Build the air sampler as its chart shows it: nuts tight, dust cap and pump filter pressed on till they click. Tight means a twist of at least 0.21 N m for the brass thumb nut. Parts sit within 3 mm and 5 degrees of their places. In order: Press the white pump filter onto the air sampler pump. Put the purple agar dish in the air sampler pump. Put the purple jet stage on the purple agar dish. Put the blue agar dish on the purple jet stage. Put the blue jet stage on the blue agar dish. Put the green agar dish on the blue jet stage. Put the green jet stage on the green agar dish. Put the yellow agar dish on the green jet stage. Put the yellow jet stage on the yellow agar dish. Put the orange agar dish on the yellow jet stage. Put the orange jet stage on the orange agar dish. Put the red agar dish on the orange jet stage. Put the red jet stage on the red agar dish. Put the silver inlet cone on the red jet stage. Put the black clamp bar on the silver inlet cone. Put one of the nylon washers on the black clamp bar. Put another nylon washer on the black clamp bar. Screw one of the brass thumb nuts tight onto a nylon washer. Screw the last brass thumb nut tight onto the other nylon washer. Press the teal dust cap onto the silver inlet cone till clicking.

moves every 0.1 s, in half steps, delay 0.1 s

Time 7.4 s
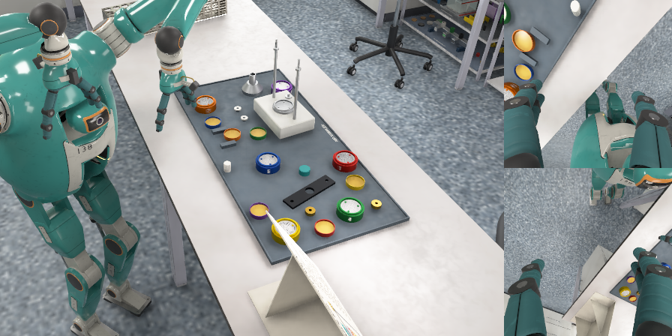C540 R393686515500600499553501585126t500425646i512574647m488574647e322646495 L442732581500600500446500416126t500575645i512426647m488426647e458661654

L524518492t500488500i500512500m500512500
L542530488t500488500i500512500m500512500
L558540483t500490500i500511500m500511500
L567548479t500493500i500511500m500511500
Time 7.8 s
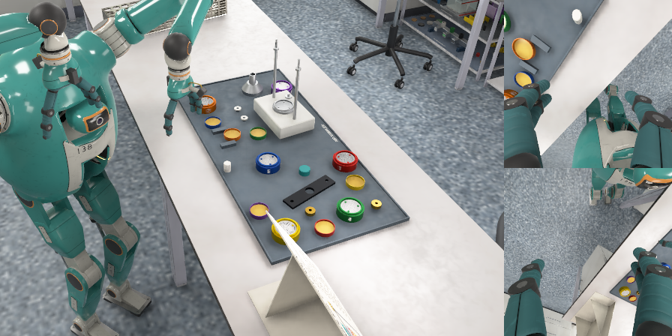C540 R393686515500600499553501585126t500425646i512574647m488574647e322646495 L451738579500600500446500416106t500562646i512439647m488439647e461666652

L571552477t500495500i500511500m500511500e517528478
L572552479t500495500i500511500m500511500e516528476
L572550479t500494500i500511500m500511500e515528474
L567552479t500493500i500511500m500511500
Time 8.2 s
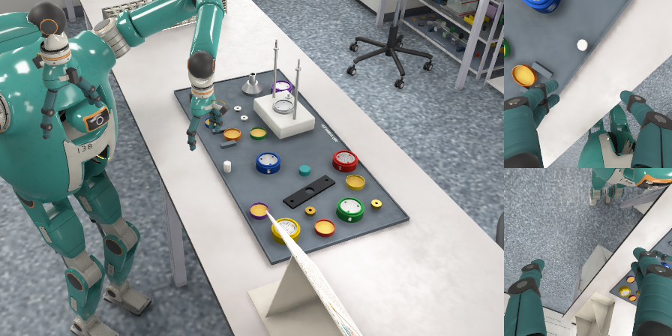C540 R393686515500600499553501585126t500425646i512574647m488574647e322646496 L467750574500600500446500416087t500556646i512452647m488452647e464672647

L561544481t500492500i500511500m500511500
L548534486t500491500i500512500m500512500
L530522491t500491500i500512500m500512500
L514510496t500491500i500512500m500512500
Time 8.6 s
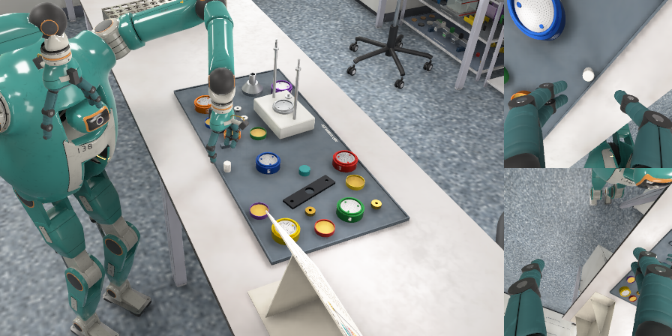C540 R393686515500600499553501585126t500425646i512574647m488574647e322646496 L477757571500600500446500416063t500546646i512465647m488465647e467678642

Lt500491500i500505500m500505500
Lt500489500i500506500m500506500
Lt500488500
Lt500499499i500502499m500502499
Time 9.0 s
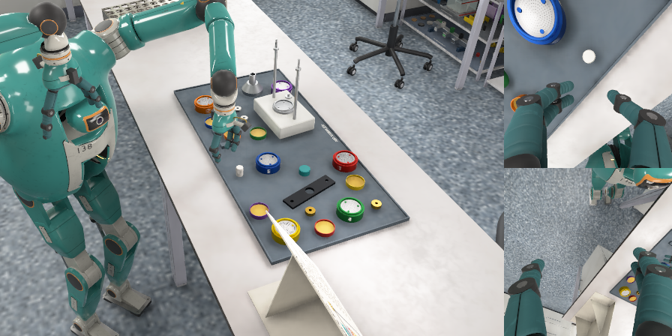C540 R393686515500600499553501585126t500425646i512574647m488574647e322646496 L478758571500600500446500416044t500534646i512473647m488473647e467678642

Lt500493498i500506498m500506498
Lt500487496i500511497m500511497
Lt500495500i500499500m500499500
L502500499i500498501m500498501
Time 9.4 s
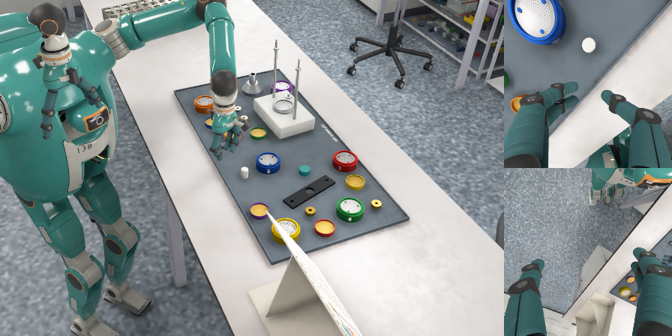C540 R393686515500600499553501585126t500425646i512574647m488574647e322646496 L478758571500600500446500416026t500524644i512480645m488480645e467678642

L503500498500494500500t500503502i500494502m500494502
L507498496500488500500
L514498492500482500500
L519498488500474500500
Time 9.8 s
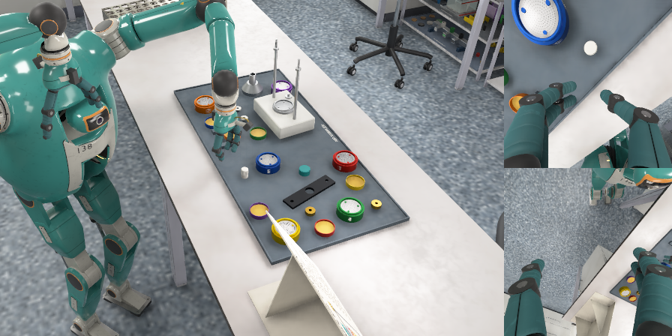C540 R393686515500600499553501585126t500425646i512574647m488574647e322646496 L480757569500600500453500412035t500527645i512475647m488475647e467678641

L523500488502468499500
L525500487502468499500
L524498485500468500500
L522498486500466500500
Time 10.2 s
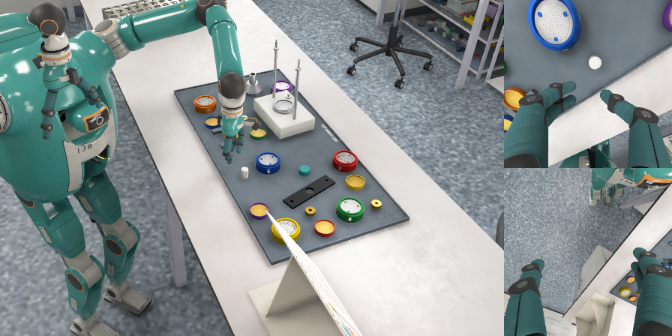C540 R393686515500600499553501585126t500425646i512574647m488574647e322646496 L485757567500600500476500403035t500527645i512475647m488475647e467679637

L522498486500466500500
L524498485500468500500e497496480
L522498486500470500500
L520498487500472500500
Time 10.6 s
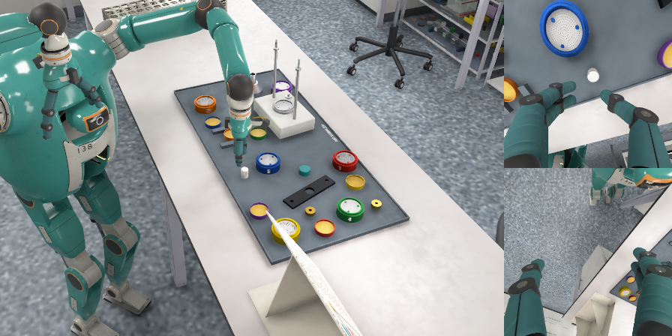C540 R393687515500600499553501585126t500425646i512574647m488574647e323646495 L490757564500600500501500400035t500527645i512475647m488475647e467679632

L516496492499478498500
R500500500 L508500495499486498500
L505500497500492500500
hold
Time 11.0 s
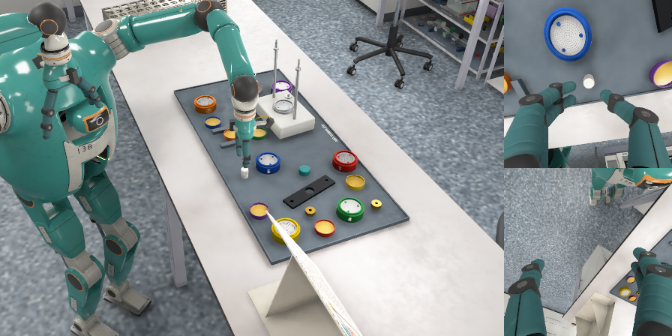C540 R393686515500600499553501585126t500425646i512574647m488574647e322646495 L492756562500600500513500401035t500527645i512475647m488475647e467680631

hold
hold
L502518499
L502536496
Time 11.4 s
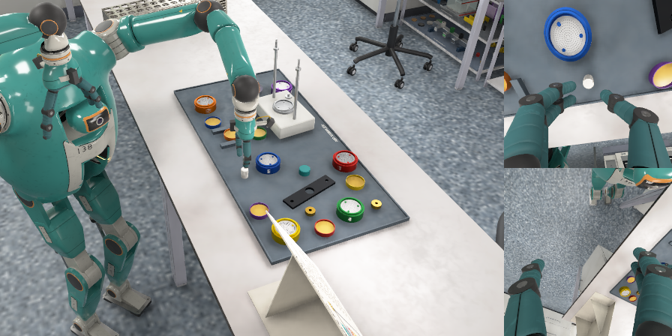C540 R393686515500600499553501585126t500425646i512574647m488574647e322646495 L492758562500600500513500401035t500527645i512475647m488475647e467680630

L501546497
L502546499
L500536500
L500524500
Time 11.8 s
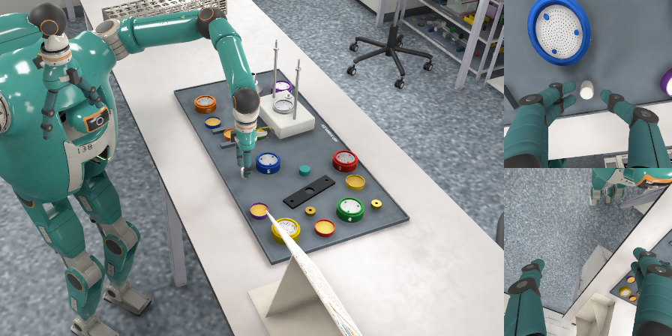C540 R393686515500600499553501585126t500425646i512574647m488574647e322646495 L493767562500600500513500401035t500527645i512475647m488475647e468685629

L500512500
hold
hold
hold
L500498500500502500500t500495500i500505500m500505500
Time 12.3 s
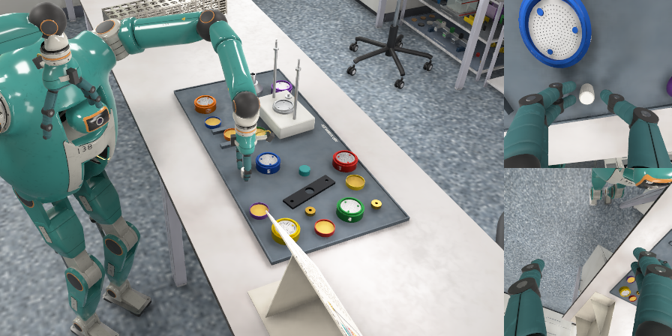C540 R393686515500600499553501585126t500425646i512574647m488574647e322646495 L493769562500600500513500401035t500527645i512475647m488475647e468686629

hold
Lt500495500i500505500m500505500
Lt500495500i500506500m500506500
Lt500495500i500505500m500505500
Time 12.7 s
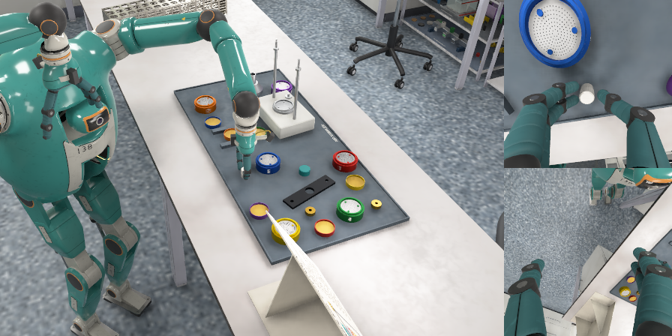C540 R393686515500600499553501585126t500425646i512574647m488574647e322646495 L493768561500600500512500401024t500521645i512480647m488480647e468686629

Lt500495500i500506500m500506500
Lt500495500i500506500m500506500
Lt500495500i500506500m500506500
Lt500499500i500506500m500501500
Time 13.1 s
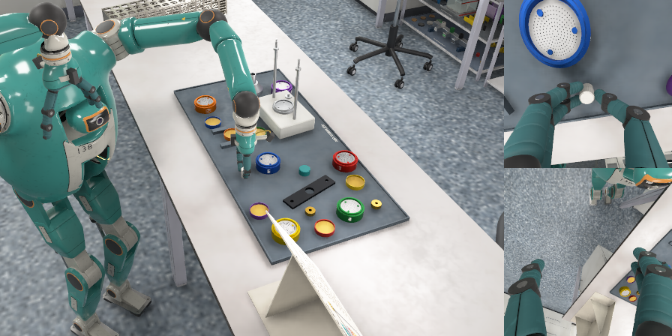C540 R393686515500600499553501585126t500425646i512574647m488574647e322646495 L493768562500600500512500401014t500516646i512486647m488485647e468686629

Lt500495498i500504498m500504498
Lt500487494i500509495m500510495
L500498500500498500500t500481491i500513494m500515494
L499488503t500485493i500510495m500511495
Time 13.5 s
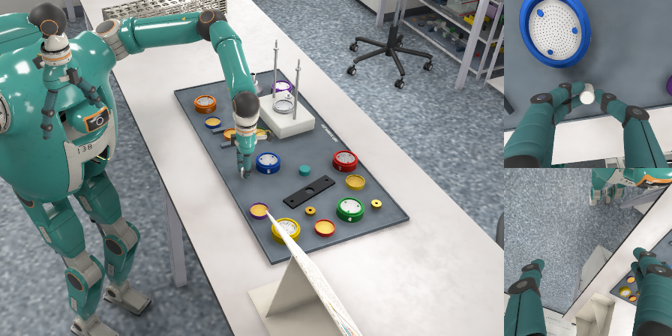C540 R393686515500600499553501585126t500425646i512574647m488574647e322646495 L493768562500600500513500401011t500515645i512488646m488487646e468686629

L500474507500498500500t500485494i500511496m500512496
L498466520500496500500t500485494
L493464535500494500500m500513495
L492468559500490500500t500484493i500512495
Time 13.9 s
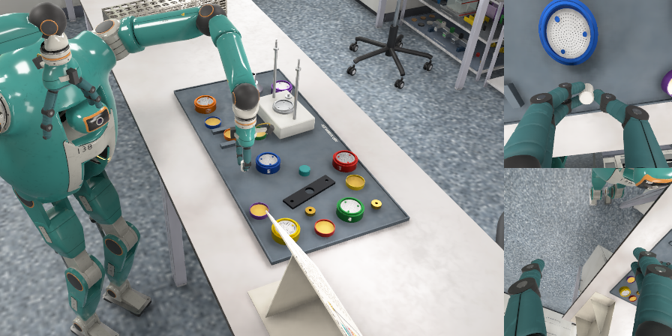C540 R393686515500600499553501585126t500425646i512574647m488574647e322646495 L492762566500600500516500401011t500515645i512487646m488486647e468681634

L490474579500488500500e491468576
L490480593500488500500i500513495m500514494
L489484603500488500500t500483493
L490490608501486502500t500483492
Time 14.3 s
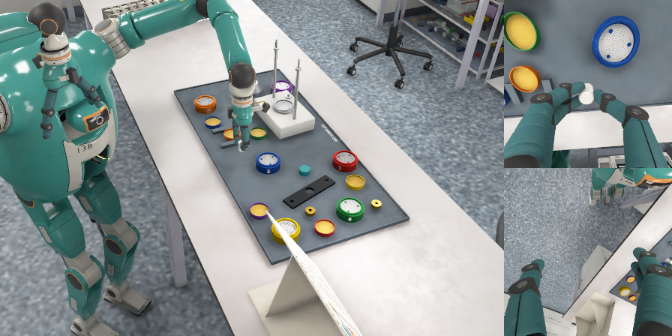C540 R393686515500600499553501585126t500425646i512574647m488574647e322646496 L490757586501600499525499403010t500515645i512488646m488487646e465676654

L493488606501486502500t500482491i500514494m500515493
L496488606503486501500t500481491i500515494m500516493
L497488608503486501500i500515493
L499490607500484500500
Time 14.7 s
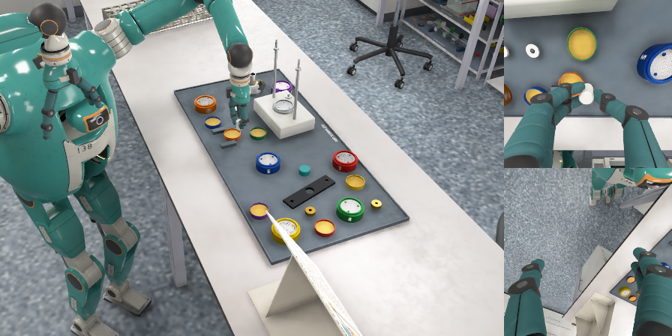C540 R393686515500600499553501585126t500425646i512574647m488574647e322646496 L489754609501600500535500406010t500514645i512488646m488487646e458676675

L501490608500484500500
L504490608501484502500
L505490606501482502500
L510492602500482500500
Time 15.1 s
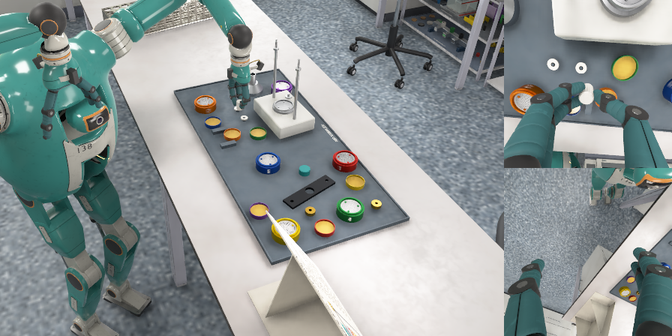C540 R393686515500600499553501585126t500425646i512574647m488574647e322646496 L490752633500600499547499412010t500514645i512488646m488487646e447679694

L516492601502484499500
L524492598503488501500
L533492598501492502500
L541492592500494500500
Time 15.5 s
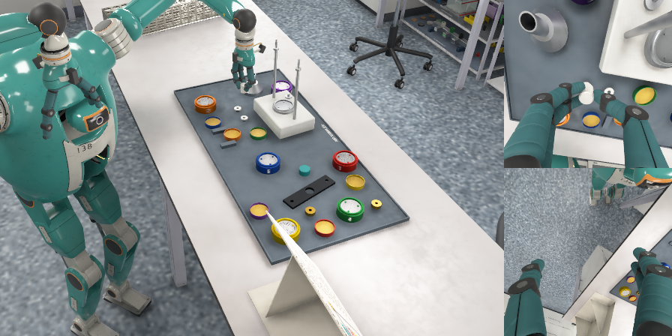C540 R393686515500600499553501585126t500425646i512574647m488574647e322646496 L495751655500600500555500417010t500514645i512488646m488487646e437683704

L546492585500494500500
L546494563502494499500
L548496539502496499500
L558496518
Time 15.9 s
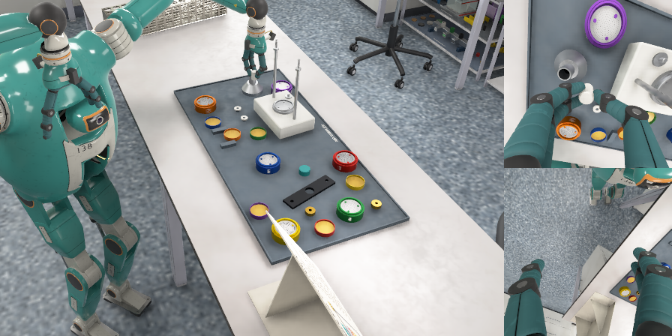C540 R393686515500600499553501585126t500425646i512574647m488574647e322646496 L505749670500600500559500419010t500514645i512488646m488487646e438683703

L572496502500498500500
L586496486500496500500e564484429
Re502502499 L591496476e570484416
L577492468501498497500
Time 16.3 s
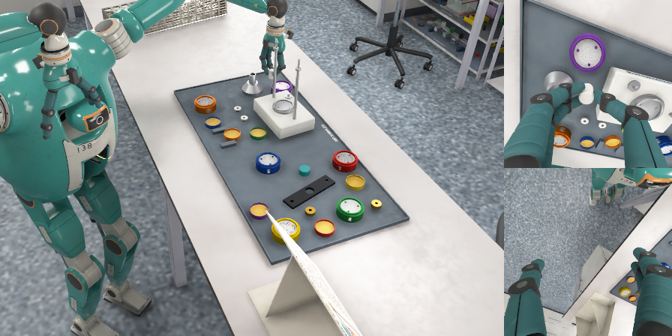C540 R393686515500600499553501585126t500425646i512574647m488574647e322645496 L523748668500600499560499420010t500514645i512488646m488487646e451680689

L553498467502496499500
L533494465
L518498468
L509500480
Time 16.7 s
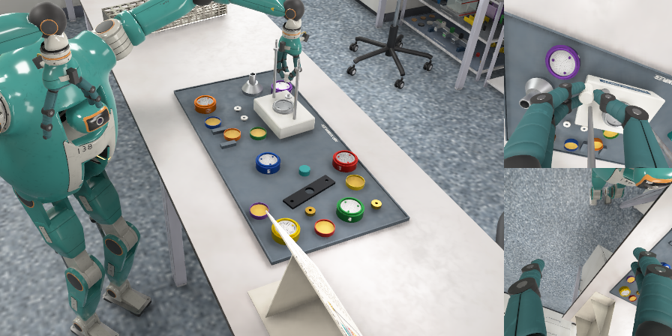C540 R393686515500600499553501585126t500425646i512574647m488574647e322646495 L531747660500600500562500421010t500514645i512488646m488487646e458681678

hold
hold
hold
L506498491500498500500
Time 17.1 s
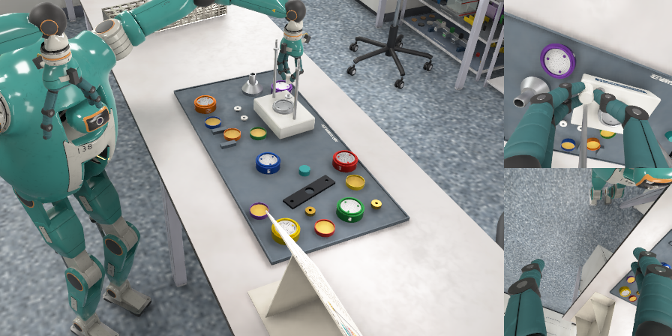C540 R393686515500600499553501585126t500425646i512574647m488574647e322646495 L532747659500600500562500421010t500514645i512488646m488487646e459681678

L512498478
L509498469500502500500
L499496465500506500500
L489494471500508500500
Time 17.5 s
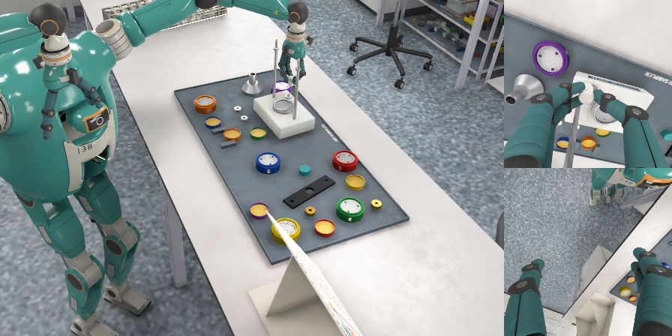C540 R393687515500600499553501585126t500425646i512574647m488574647e322646495 L533747653500600500560500420010t500514645i512488646m488487646e461681674

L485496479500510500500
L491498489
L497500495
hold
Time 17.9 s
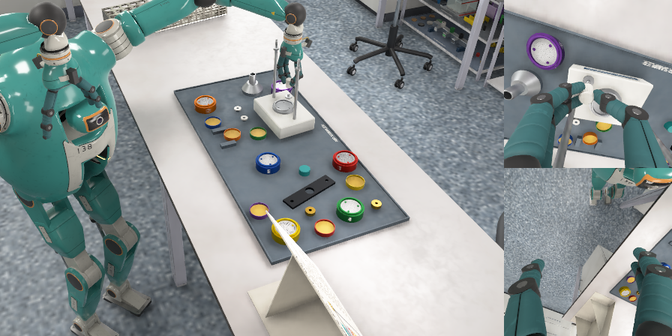C540 R393686515500600499553501585126t500425646i512574647m488574647e322646495 L531746650500600500557500418010t500514645i512488646m488487646e460680675

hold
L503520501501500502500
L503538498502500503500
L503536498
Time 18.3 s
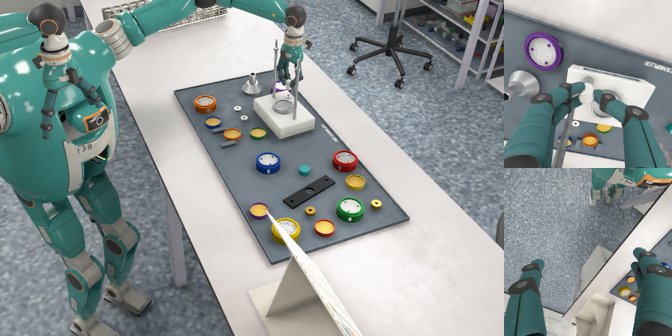C540 R393686515500600499553501585126t500425646i512574647m488574647e322646495 L531750650499600501557501418010t500514645i512488646m488487646e461682674

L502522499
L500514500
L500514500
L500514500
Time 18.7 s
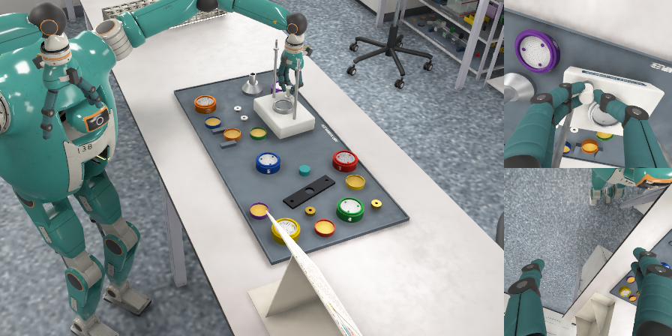C540 R393686515500600499553501585126t500425646i512574647m488574647e322646495 L531754650499600501557501418010t500514645i512488646m488487646e462684673

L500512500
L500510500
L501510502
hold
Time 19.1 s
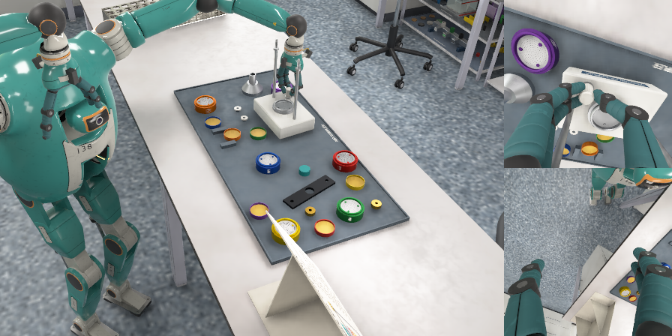C540 R393687515500600499553501585126t500425646i512574647m488574647e322646495 L531755650499600501557501418010t500514645i512488646m488487646e462684673

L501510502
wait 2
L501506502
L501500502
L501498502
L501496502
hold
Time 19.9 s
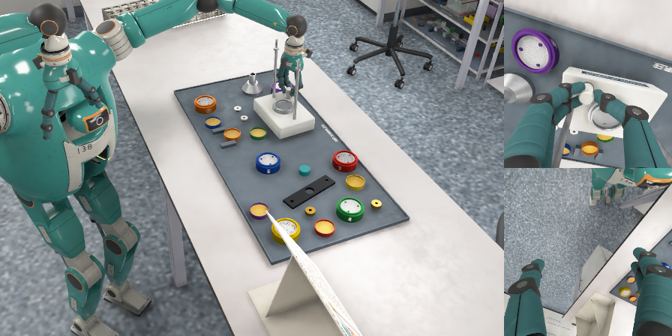C540 R393686515500600499553501585126t500425646i512574647m488574647e322646495 L531755650498600501557502418010t500514645i512488646m488487646e462684673

L500496500
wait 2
Lt500490496i500507498m500508497
Lt500500499i500501500m500501500
L500494500t500502500i500499500m500499500
L500492500t500502500i500498500m500497500
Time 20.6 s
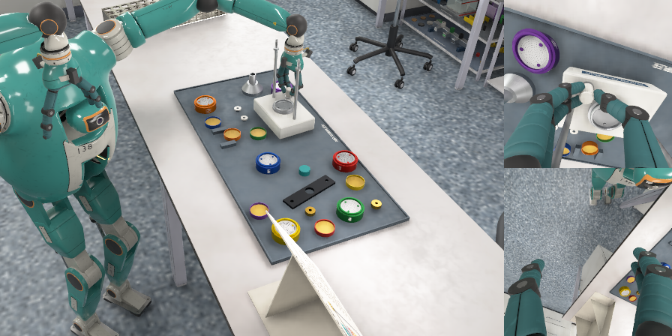C540 R393686515500600499553501585126t500425646i512574647m488574647e322646495 L531755650499600501557501418013t500517645i512487647m488486647e462684674

L502480499t500503499i500496499m500496499
L502468503500498500500t500508500i500491499m500492499
L511466514500492500500t500516500i500483500m500482499
L518468533500486500500t500523501i500476501m500477500
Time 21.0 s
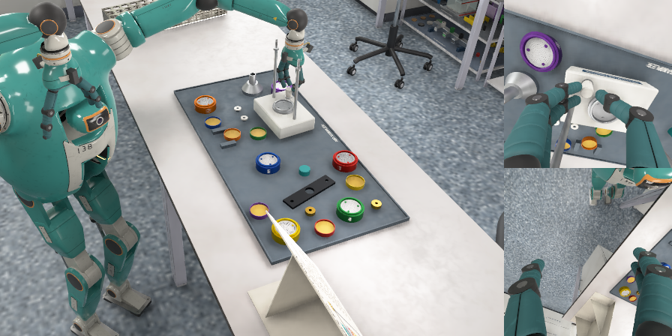C540 R393686515500600499553501585126t500425646i512574647m488574647e322646495 L532748652499600501559501419029t500524645i512479646m488477646e462682673

L509474549500484500500t500521500i500478500m500478500e497490502
L492480562500484500500i500485500m500486500e485490528
L462486559500488500500e462488564
L431494552t500502500e443484590
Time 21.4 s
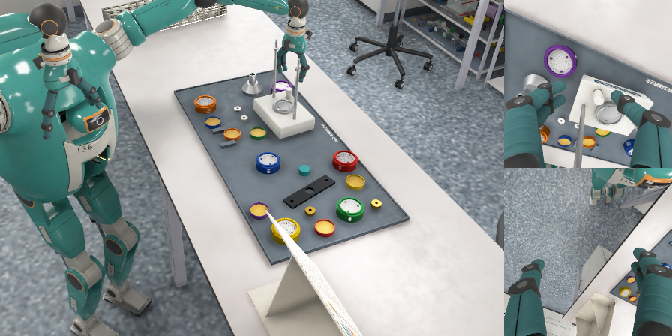C540 R393687515500600499553501585126t500425646i512574647m488574647e322646495 L530744663499600500568501426070t500544645i512458646m488457646e458680680

L409498540500498500500
L399500528500498500500i500499500
L403504511500502500500
L413500493500506500500
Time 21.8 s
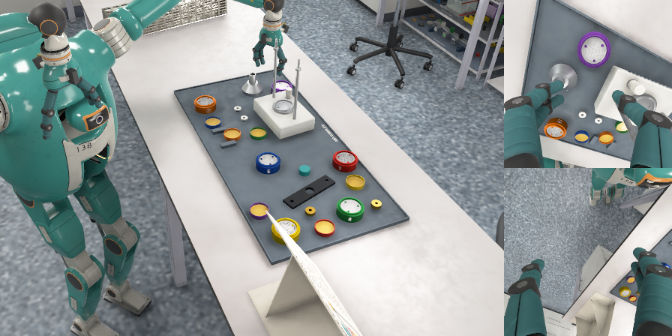C540 R393687515500600499553501585126t500425646i512574647m488574647e322645496 L510744670500600500568500427072t500545645i512457647m488456646e441681700

L431500461501510502500
L446500432501514502500
L461502411501514502500
L472502399498512501500
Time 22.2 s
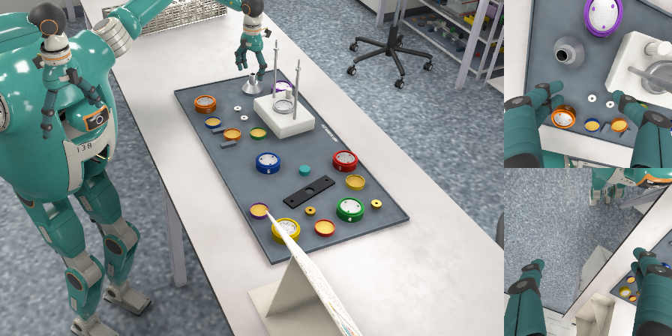C540 R393686515500600499553501585126t500425646i512574647m488574647e322645496 L497744657500600501561501421072t500545645i512456646m488456646e438682703

L482502396498512501500
L489500399498514501500
L497502398498516501500e547474435
L507502394498520501500
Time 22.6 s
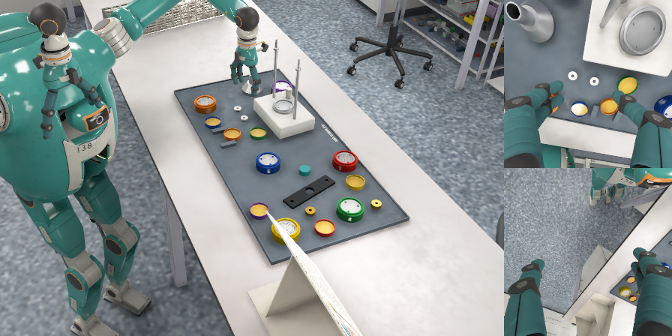C540 R393686515500600499553501585126t500425646i512574647m488574647e322645496 L494745634500600500553500415072t500545645i512456646m488456646e447677692

L513500393500522500500
L516500393499522498500
L516502398497522499500
L515502403498520501500
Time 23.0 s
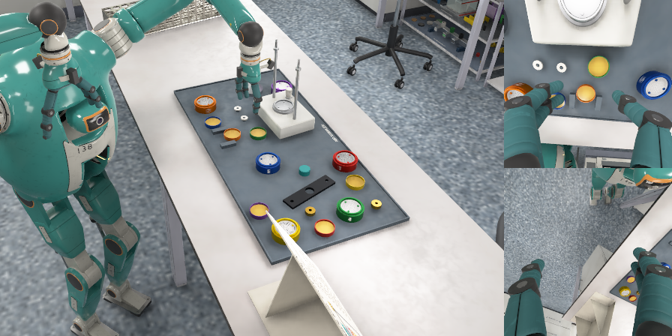C540 R393686515500600499553501585126t500425646i512574647m488574647e322646495 L497745611500600500538500407072t500545645i512456646m488456646e458673673

L513502423499516498500e522492434
L509502450499510498500e512492455
L504498476
L503498493500502500500
